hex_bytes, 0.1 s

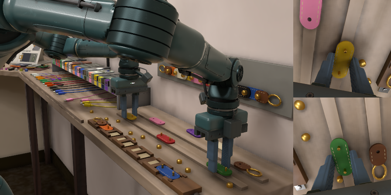R 160 342 720, 0 100 0, 87 0 50, 27. L -57 342 1102, -1 100 0, -87 -1 -49, 27. Base. Camera 359, 0 25 97, 100 0 0

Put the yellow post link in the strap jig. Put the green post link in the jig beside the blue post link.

8397D8799800800800D0D84082D799800800800D10800800800
